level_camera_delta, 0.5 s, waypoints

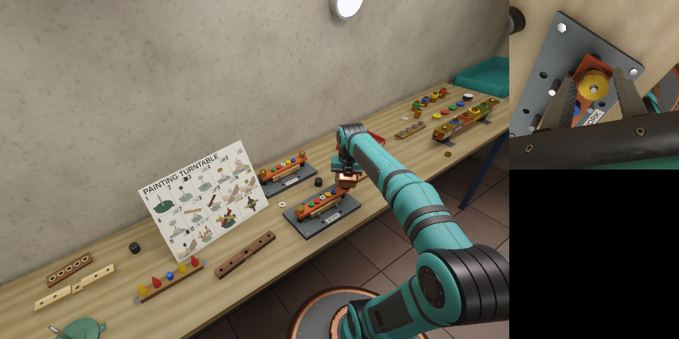R 276 747 772, 0 100 0, 97 0 -25, 42. Base. Camera 840, -7 64 77, 99 11 0

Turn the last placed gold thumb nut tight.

R499500500500508499458 B500500500
